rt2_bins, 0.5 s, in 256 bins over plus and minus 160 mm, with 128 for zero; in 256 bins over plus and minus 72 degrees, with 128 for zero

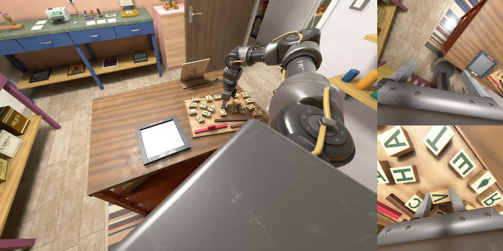R 400 -635 896, 0 0 -100, 41 -91 0, 43. L 584 238 1314, 1 0 -100, 0 -100 0, 110. Base. Head -43 53. Camera 88 -51 1490, 45 -41 -79, -68 -73 -1

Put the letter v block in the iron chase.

0 128 129 147 128 128 128 177 128 128 128 128 128 128 0 128 128 128 128 128
